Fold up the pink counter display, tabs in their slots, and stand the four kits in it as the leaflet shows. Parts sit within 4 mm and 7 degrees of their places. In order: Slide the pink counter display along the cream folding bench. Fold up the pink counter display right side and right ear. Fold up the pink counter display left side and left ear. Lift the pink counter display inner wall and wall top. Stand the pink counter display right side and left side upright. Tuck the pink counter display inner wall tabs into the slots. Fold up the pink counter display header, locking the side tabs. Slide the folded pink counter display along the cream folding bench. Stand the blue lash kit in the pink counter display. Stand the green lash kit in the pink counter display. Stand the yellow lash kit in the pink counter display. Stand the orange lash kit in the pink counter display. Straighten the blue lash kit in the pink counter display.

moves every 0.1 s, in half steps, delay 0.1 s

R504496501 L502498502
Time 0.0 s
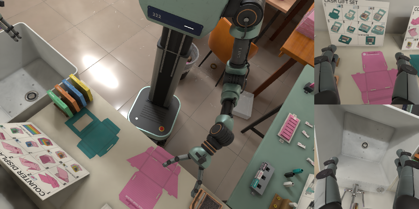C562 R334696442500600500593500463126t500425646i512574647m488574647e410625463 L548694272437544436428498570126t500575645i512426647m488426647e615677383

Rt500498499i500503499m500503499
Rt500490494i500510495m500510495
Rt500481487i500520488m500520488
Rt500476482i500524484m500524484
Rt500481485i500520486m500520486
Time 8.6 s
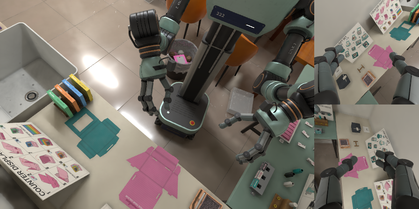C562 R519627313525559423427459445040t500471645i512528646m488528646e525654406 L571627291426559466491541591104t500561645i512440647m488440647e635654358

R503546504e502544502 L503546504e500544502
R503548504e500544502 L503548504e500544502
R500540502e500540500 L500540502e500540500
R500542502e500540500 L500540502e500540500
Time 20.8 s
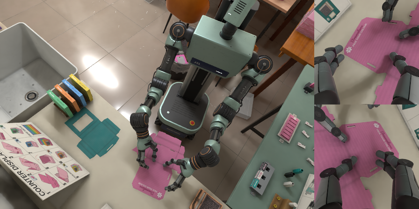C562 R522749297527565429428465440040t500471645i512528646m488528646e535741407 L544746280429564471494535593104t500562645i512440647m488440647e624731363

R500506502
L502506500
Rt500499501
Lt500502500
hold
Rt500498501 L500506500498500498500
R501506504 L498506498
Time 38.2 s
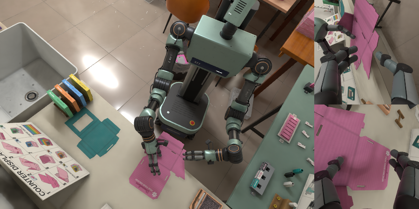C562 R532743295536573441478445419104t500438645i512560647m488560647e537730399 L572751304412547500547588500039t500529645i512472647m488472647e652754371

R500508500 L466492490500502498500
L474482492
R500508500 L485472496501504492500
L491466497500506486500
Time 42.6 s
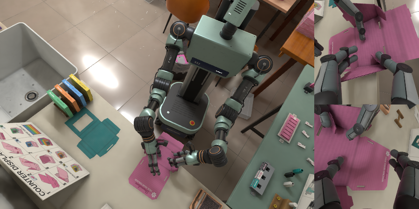C562 R532743295536572441478445420104t500439645i512560647m488560647e537730399 L553745303431572511560548563039t500529645i512472647m488472647e628733362

L506502523490518510500
L509502529488522512500
Rt500494499 L517504528488520512500
L526502524488516510500
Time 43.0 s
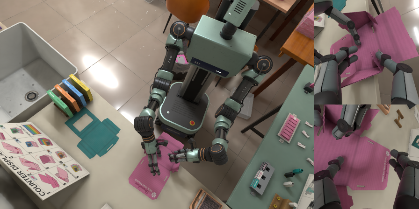C562 R532743295536572441478445419104t500439646i512560647m488560647e537730399 L554746308428567515564558550039t500529645i512472647m488472647e630739365

L528492523488514510500
L525480526488510510500
Rt500494498 L516470524491506508500
L510468523493504507500
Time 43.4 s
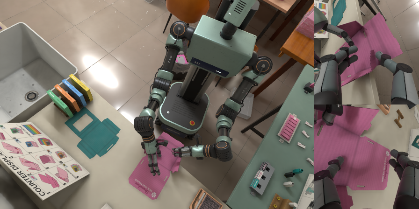C562 R532743295536572441478445419104t500438646i512560647m488560647e537730399 L559744313424564515563566540039t500529645i512472647m488472647e633744367

L504480513
hold
L500498500500500500500
hold
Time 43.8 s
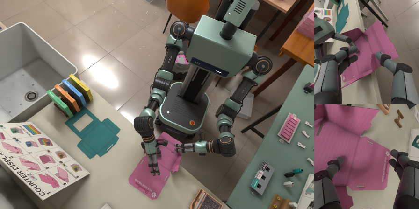C562 R532743295536572441478445420105t500438645i512560647m488560647e537730399 L560740316422562514562570536039t500529645i512472647m488472647e634745369

L503498504498500500500
L513502514493502505500
Rt500495499 L523508526484506511500
L534514535476510514500
L539518540472510517500
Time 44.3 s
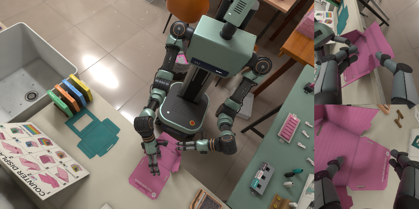C562 R532743295536572441478445420104t500438645i512560647m488560647e537730399 L563740318420559512560574531039t500529645i512472647m488472647e636750372

L537526540471510519500
L528534532471512517500
L509544515476510512500
L491548497481506509500
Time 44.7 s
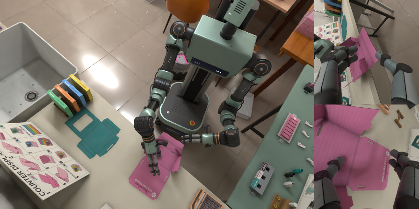C562 R532743295536572441478445420104t500438645i512560647m488560647e537730399 L570746326414550506551586508039t500529645i512472647m488472647e647760383

L478532481487504506500
L468510469
L468488469500500498500
L476476476499502496500
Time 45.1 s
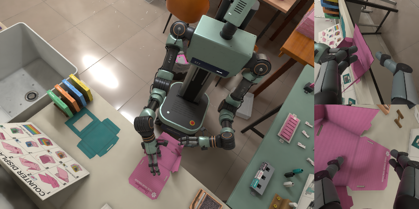C562 R532743295536572441478445420104t500438645i512560647m488560647e537730399 L566753322412547504547588498039t500529645i512472647m488472647e646761385

L485466484501504494500
L488460488502504489500
L483462483505502485500
L477466475511500484500t500499500
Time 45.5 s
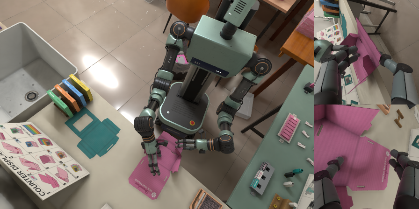C562 R532743295536572441478445420104t500438645i512560647m488560647e537730399 L562746318414551507551586497040t500530646i512472647m488472647e640755378

L477476472517496483500
L477488472520490484500
Rt500494500 L477496472520486488500
L477500474521484490500t500498499
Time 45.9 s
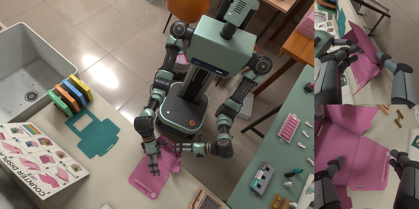C562 R532743295536572441478445420104t500438645i512560647m488560647e537730399 L557742312421560512561578509040t500530646i512472647m488472647e633745369

L480504477519484491500
Rt500494499 L485506482513488494500
L490504490508492497500
Lt500497500
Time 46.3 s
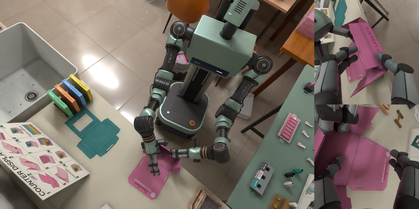C562 R532743295536572441478445420104t500439646i512560647m488560647e537730399 L553742307424564512565571527041t500530645i512472647m488472647e630738364

Rt500493498
hold
Lt500496500
Rt500493498
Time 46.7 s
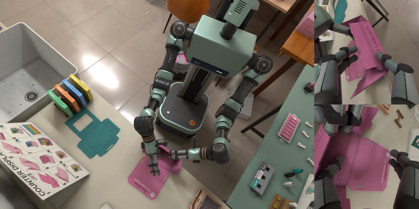C562 R532743295535572441478445420104t500439646i512560647m488560647e537730399 L553742307425565512565570529041t500530645i512472647m488472647e630738364

hold
Lt500496500
Rt500492498
L500500502
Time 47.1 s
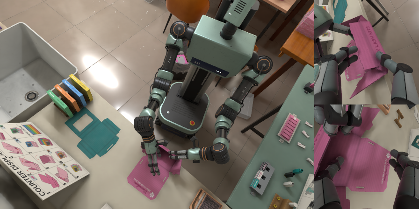C562 R532743295535572441478445420104t500439646i512560647m488560647e537730399 L553742307425565512565570529040t500529646i512472647m488472647e630738364

L512496510501498504500
L527492518505496507500
L543490513514490508500
L553488503519484507500t500499500
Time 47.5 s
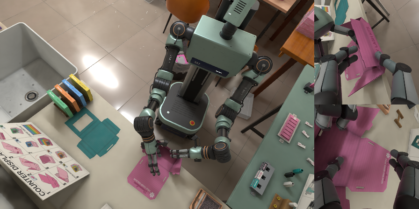C562 R532743295536572441478445420104t500439645i512560647m488560647e537730399 L556742308423563512563571531037t500527646i512472647m488472647e632741365

R503506504 L555488490528478507500t500501500
L553492477538470508500t500502500
L544498462544466507500t500503500
L533502454546464508500
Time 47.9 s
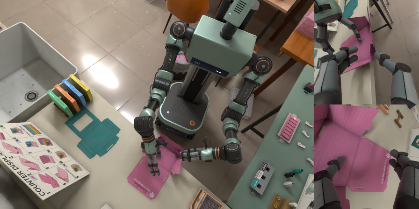C562 R532743295536572441478445420104t500438645i512560647m488560647e537730399 L568739305417555510549563561038t500527646i512472647m488472647e645745363

Rt500493499 L521504448546464508500
L509506446546464508500
L490506445544466509500
L474506446538470508500
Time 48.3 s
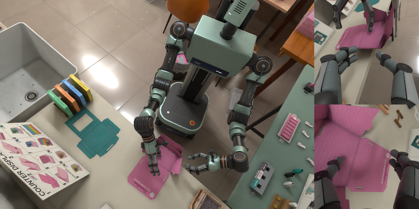C562 R532743295536572441478444420105t500438645i512560647m488560647e537730399 L572740294413548506528541587040t500529646i512472647m488472647e650743360

L469506453531476505500
L473506460527480505500
L484502478515486504500
hold
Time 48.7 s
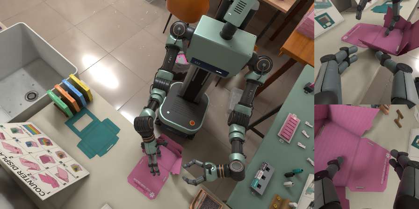C562 R532743295536572441478445420105t500438645i512560647m488560647e537730399 L566742283409542500508516598040t500529646i512472647m488472647e646736355

L500498502500500500500
hold
hold
Rt500494499
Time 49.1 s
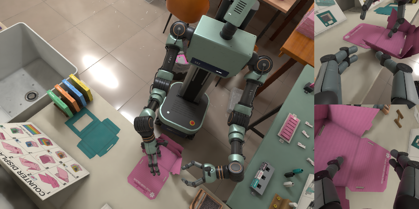C562 R532743295536572441478445420105t500438645i512560647m488560647e537730399 L565742282409542500507515599040t500529646i512472647m488472647e646736355

hold
R502496502t500485498i500509500m500509500
R502476500t500479496i500514499m500514499
R499456496500504500500t500473489i500524492m500524492
R497442494502508498500t500480488i500527486m500527486
R493444493507518491500t500482487i500524486m500524486
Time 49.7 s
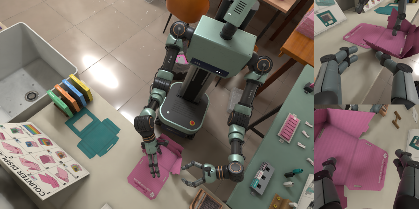C562 R532738294535572441477445420126t500419642i512574645m488574645e536728397 L565742282409542500507515599040t500529646i512472647m488472647e646736355

R484448491513534483500t500490492
R480456487517546481500t500494495
R478460490519550478500
R479466494520550476500
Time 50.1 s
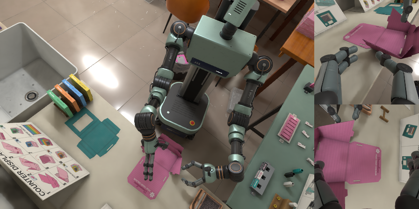C562 R529727291529574440453456423126t500402629i512597632m488597632e535719394 L565742282409542500507515599040t500529646i512472647m488472647e646736355

R479468498520552476500
R482478503521552478500
R485490509521550478500t500501501
R488498510519550478500
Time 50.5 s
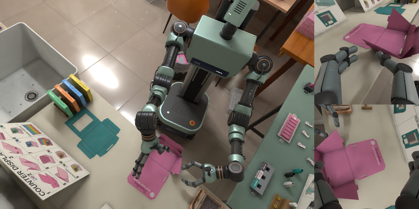C562 R524721290519580443421478443126t500401629i512597632m488597632e535711391 L565742282409542500507515599040t500529646i512472647m488472647e646736355

R490506514519552478500
R495510519520552476500
R500514522520552476500
R502518526521550478500
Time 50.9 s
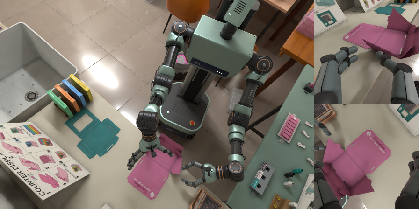C562 R521723293512585449403500477126t500402629i512597632m488597632e536709390 L565742282409542500507515599040t500529646i512472647m488472647e646736355

R507520527521550478500
R511522529520552476500
R515524530520550476500
R522526531519550478500
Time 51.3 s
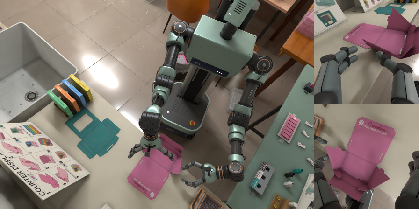C562 R523728299510591460405520523126t500402630i512597632m488597632e538712391 L565742282409542500507515599040t500529646i512472647m488472647e646736355

R527530530519550478500
R529536525519544480500
R526542520515534483500
R522534508508520490500 L492498503
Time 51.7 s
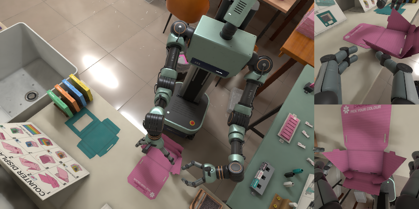C562 R528735305511594468421528554126t500402630i512597632m488597632e541716391 L566742282409542500507515599040t500529646i512472647m488472647e646736355

R516520497505504495500 L478498504500504500500
R515508491 L471496509500506500500
R518502489 L474496515
R522500488500498500500 L478498516
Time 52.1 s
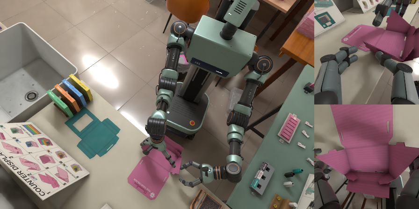C562 R532740304514595472427529562126t500402630i512597632m488597632e543717391 L562742283409542502510515598040t500529646i512472647m488472647e643734354

R522500488 L482498515
R517504491 L486498513
R510510496 L492498510
R504512499500500500500
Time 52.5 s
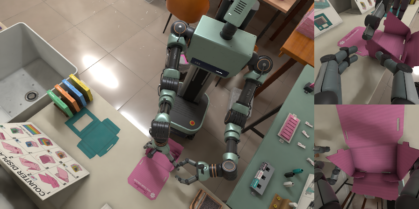C562 R536741301514595472426528561126t500402630i512597632m488597632e545715390 L558742286409542502510515598039t500529646i512472647m488472647e641735356

R502514502502500502500 L499498504
R501514504505500503500i500501499
R499510504505500505500
R499506504503500506500
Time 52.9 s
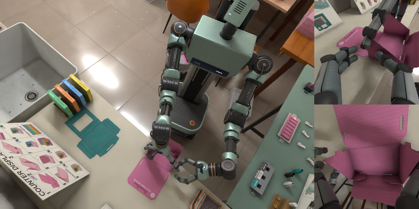C562 R537745301512596475426526562126t500402630i512597632m488597632e546714390 L557742286409542502510515598039t500529646i512472647m488472647e640735356

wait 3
Ri500502499
hold
L501496504
R499498504
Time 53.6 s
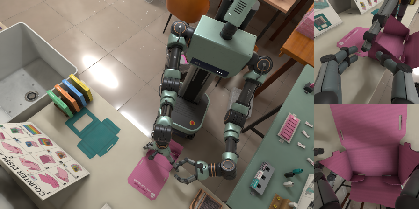C562 R537746301510596476425524562126t500402630i512599631m488597632e546714390 L557742286409542502510515598039t500529646i512472647m488472647e640735356

hold
hold
hold
Rt500509507i500491505m500491506 L500498500t500491500i500508500m500508500
R499498504t500513510i500487508m500487508 L504496497t500488500i500512500m500512500
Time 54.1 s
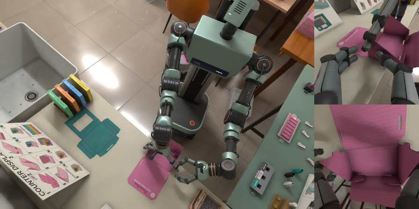C562 R536746301510596476425524562126t500403631i512598632m488596633e546714390 L557742286409542502510515598037t500528646i512473647m488473647e640735356

R497498505t500512510i500499501m500488508 L520492497498502500500t500488500i500512500m500512500
R497500507t500499500i500501499m500503498 L537490502496504499500t500497499i500502499m500502499
Rt500500499i500501499m500505497 L549496526483514497500t500494498i500505499m500505499
R497502505t500502500i500497501m500503497 L552502552469526497500t500499500i500501500m500501500
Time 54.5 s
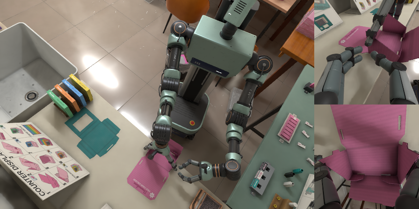C562 R536745302511596475425524562126t500409636i512593634m488590637e546715390 L563741286410543504513519597018t500518645i512482646m488482646e643736356

Rt500507504i500493504m500495502 L550504568461532497500t500495499i500504499m500504499
Rt500507505 L550506577457536495500t500494499i500505499m500505499
L540508578457538495500t500500501i500501501m500501501
R501500504 L527512574455536498500t500500501i500501500m500501500
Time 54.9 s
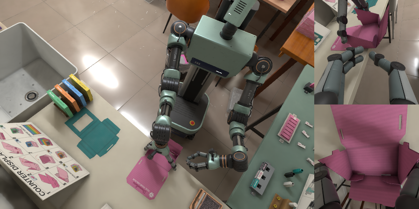C562 R536745302511596475425524562126t500412637i512587638m488588637e546715390 L575743303414549512539548578008t500512644i512487646m488487646e652748363

L511518573455536500500t500504501i500499501m500499501
L498520571455534500500
L490518569455534500500
L482514560462530501500
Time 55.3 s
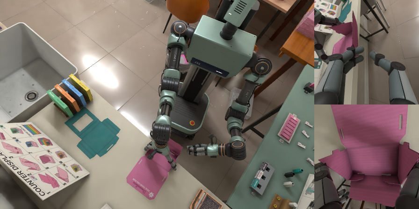C562 R536745302511596475425524562126t500412637i512587638m488588637e546715390 L576747317417554515553568550012t500515645i512486646m488486646e652754370

Ri500499500 L469508544472524501500
L456500530482520499500
Ri500501500 L452494518487514498500
Ri500501500 L460494513490510500500
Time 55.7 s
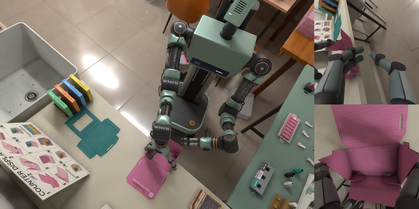C562 R536745302511596475425524562126t500412637i512587638m488588637e546715390 L567748326420557519560576524013t500516645i512486647m488486647e641755378

L477496508494506499500
Ri500498501
L500498502
hold
Ri500499500 L498498500
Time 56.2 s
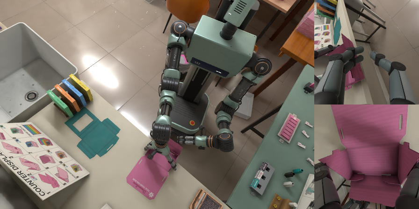C562 R536745302511596475425524562126t500412637i512587638m488588637e546715390 L564748327421558519561576520013t500516645i512486647m488486647e638754378

L492492491500502500500
L485486482
Ri500501500 L482484479500504500500
L483484483500504498500
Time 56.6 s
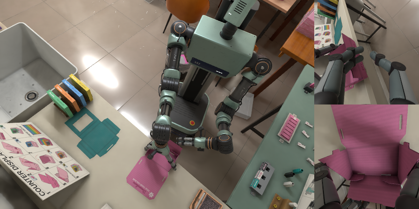C562 R536745302511596475425524562126t500412637i512587637m488588637e546715390 L561746323421558521562576519013t500516645i512486647m488486646e636751374

L485484484499504496500
Rt500504502i500499501 L485484486497504496500m500499500
Ri500498501 L483486485497502496500
L483490485499502496500
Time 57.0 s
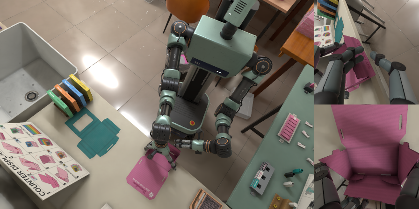C562 R536745302511596475425524562126t500412638i512588637m488588637e546715390 L558743320424561523564575517013t500516645i512486647m488486646e633745370

L483492485499502496500
L481494485497502496500
Rm500498501 L481498485497500496500
Ri500501500 L481500487499500496500
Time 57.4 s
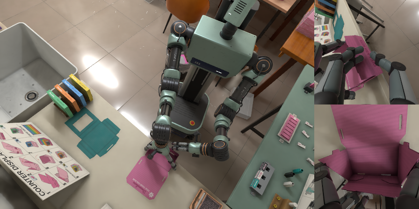C562 R536745302511596475425524562126t500413638i512587638m488588637e546715390 L554742316426563523567573515012t500516645i512486647m488487646e630741367

Ri500500501 L482504489503496493500m500498501
Ri500499501 L484508491505492493500m500497501
Rt500503502i500497502m500499502 L489506496511488492500m500498501
Rt500504502i500496502m500498502 L494504499519482491500
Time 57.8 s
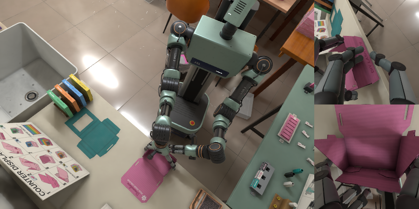C562 R536746302510596476425524562126t500416640i512587638m488586638e546715390 L550744314428566523570568522013t500516645i512486647m488485647e627737365

Rt500505502i500496502m500497502 L494504503523478490500m500500501
Rt500499500i500498501m500499501 L494506503523476490500m500501500
Rt500506505i500491506m500491506 L494506503523476492500
Rm500491506 L494504503523476494500
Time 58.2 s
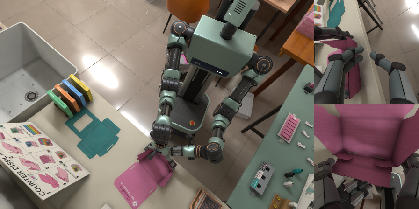C562 R536746302510596476425524562126t500418641i512584640m488584640e546715390 L549746313429567522569559543013t500516645i512486647m488485647e626736365

Rt500510504i500491506m500489506 L494504503523474494500
Rt500509501i500489503m500489503 L496504503523476492500
Rt500500499i500499500m500499500 L499500504515486495500
Rt500502501i500498501m500498501
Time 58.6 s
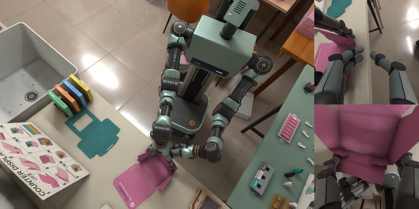C562 R536746302510596476425524562125t500429646i512572646m488571646e546715390 L548747314429567521562546564013t500516645i512486647m488485647e626737366

Rt500499500i500497500m500497500 L500498502
hold
Rt500501500i500498501m500498501
Rt500506501i500497501m500497501
Rt500501500i500499500m500498500 L504496501t500503500i500496500m500497499
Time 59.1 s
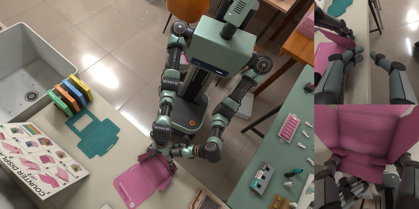C562 R536746302510596476425524562123t500429646i512570647m488569647e546715390 L548747314429567521561545565013t500516645i512486647m488485647e626737366

R491496506496504503500t500504501i500495501m500495501 L518490499t500512500i500488500m500488499
R477492510493510505500t500506502i500494501m500494501 L535482494t500513500i500487500m500487500
R468492514491514506500t500500499i500501499m500502499 L545480480507492503500
R462490513489516508500m500503499 L551482467512484508500
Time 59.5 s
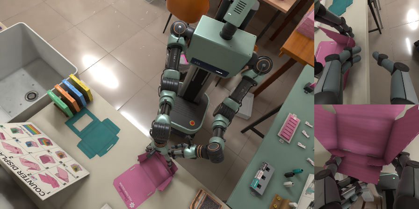C562 R533745303508596473427524564115t500433647i512566648m488565648e546718391 L552745313428567521561545565030t500525645i512477647m488477646e628738365

R459492511490516510500i500504499 L546486460516480511500
R459494511490518510500 L540490452519476513500i500499500
R461498509487518508500 L536492451519474515500
R463502507487518508500 L536494451521472515500
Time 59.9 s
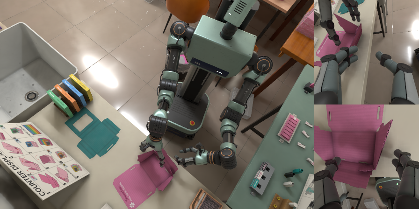C562 R524744305498594465434525571119t500431645i512568647m488567647e545725394 L561742304421559517547541578039t500529645i512473647m488473647e638739361

R468502505491514508500 L530496450522472512500
R476500504493510507500 L519496448522474512500
R487500504495506505500 L505498446522476510500
L493502448522478508500
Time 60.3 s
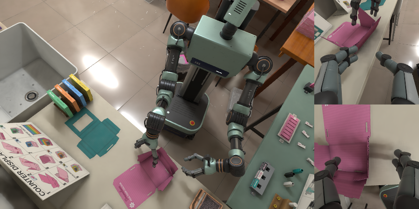C562 R517744305488590458441527576119t500431645i512568647m488567647e545729396 L568741292413548509526531592039t500529645i512472647m488472647e646739357

L490502455519480507500
L490502465515484505500
L495500481509492503500
hold
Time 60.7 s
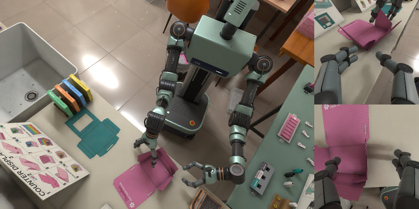C562 R516744305487590458441527576119t500431645i512568647m488567647e545730397 L566742281409542503511517598039t500529645i512472647m488472647e645733353

hold
hold
Rt500504501i500495501m500495501
Rt500509503i500493502m500493502
